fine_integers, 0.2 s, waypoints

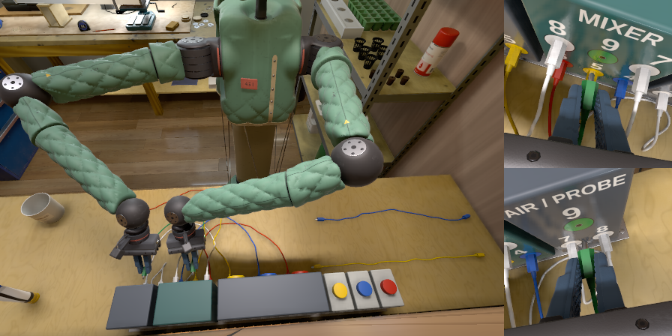R 757 -418 1110, 57 -2 -82, -4 -100 0, 15. L 753 -266 1108, 57 7 -82, 10 -99 -1, 15. Base. Camera 928 -90 1909, -57 4 -82, 5 100 2
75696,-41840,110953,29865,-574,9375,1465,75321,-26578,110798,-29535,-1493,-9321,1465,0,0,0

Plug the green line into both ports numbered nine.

76688,-41604,109636,30010,73,9402,0,76602,-26850,109390,-29845,-502,-9393,0,10,-5,-1
